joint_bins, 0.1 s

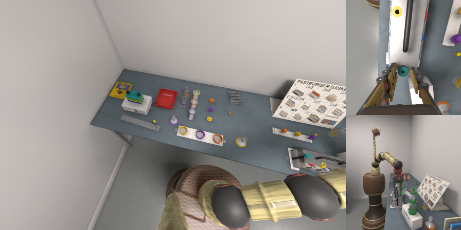R joints 62 62 7 37 0 73 -163, 429 -738 133, 0 0 -100, 98 20 0, 33. Torso joints 280. Base. Camera 38 201 894, 45 15 -88, 30 -95 -1

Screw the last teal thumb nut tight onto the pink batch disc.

128 129 128 127 128 128 128 45 128 128 128 128
